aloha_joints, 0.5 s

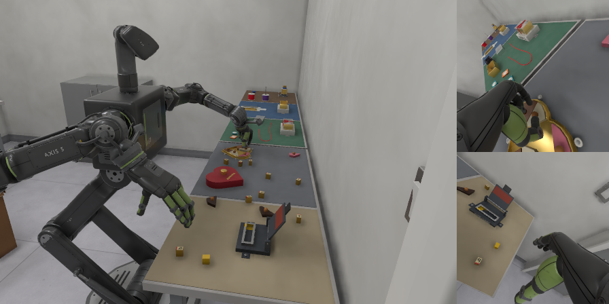R joints 98 116 -74 135 91 -74 20, 287 -422 203, 0 -1 -100, 100 -1 0, 96, tips 15 -12 123, 21 106 124, 4 106 125, -13 107 122, -28 104 102. L joints 57 82 -71 113 45 -91 110, 394 491 26, 1 0 -100, -26 -97 0, 13, tips 18 -26 106, 17 -66 107, 7 -44 67, -10 -42 58, -22 -40 53. Torso joints 352. Base. Camera 513 -1000 611, -13 92 -38, 99 15 3
[0.991, 1.423, -1.238, 1.981, 0.786, -1.591, 1.927, 0.14, 0.018, -0.026, 0.106, 0.017, -0.066, 0.107, 0.007, -0.044, 0.067, -0.010, -0.042, 0.058, -0.022, -0.040, 0.053, 1.705, 2.026, -1.286, 2.348, 1.592, -1.293, 0.356, 1.00, 0.015, -0.012, 0.123, 0.021, 0.106, 0.124, 0.004, 0.106, 0.125, -0.013, 0.107, 0.122, -0.028, 0.104, 0.102, 0.352, 0.000, 0.000, 0.000]

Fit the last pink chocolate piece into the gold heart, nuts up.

[1.067, 1.238, -1.175, 1.630, 0.791, -1.270, 1.307, 0.12, 0.018, -0.028, 0.106, 0.017, -0.066, 0.108, 0.007, -0.043, 0.074, -0.010, -0.041, 0.064, -0.021, -0.040, 0.058, 1.705, 2.026, -1.286, 2.348, 1.592, -1.293, 0.356, 1.00, 0.015, -0.012, 0.123, 0.021, 0.106, 0.124, 0.004, 0.106, 0.125, -0.013, 0.107, 0.122, -0.028, 0.104, 0.102, 0.352, 0.000, 0.000, 0.000]
